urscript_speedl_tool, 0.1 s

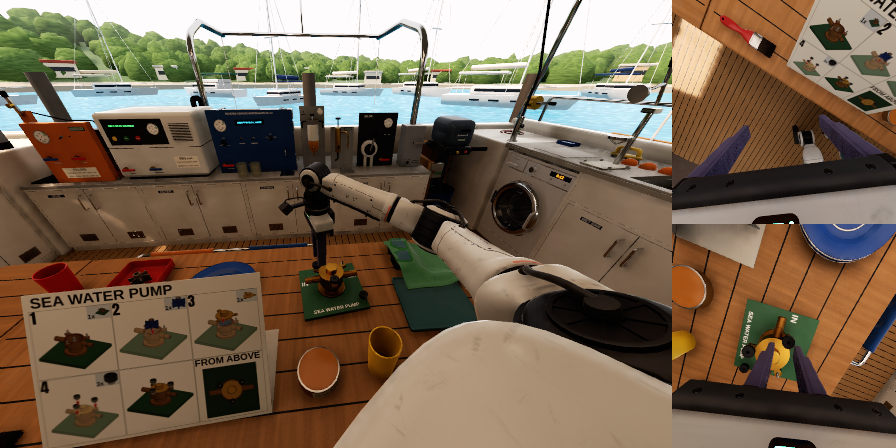R -50 458 523, 0 100 1, -36 -1 93, 35. L -468 285 0, 0 100 0, 69 0 72, 128. Base. Head -46 33. Camera 595, 0 54 84, 100 0 0

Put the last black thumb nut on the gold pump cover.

speedl(in_tool([-0.075, -0.105, -0.002, 0.05, 0.05, -1.90]), a=5) # right
rq_move(185) # right
speedl(in_tool([0.000, 0.000, 0.000, 0.00, 0.00, 0.00]), a=5) # left
rq_move(0) # left
set_base([0.000, 0.000, 0.00])
set_head([0.00, 0.00])
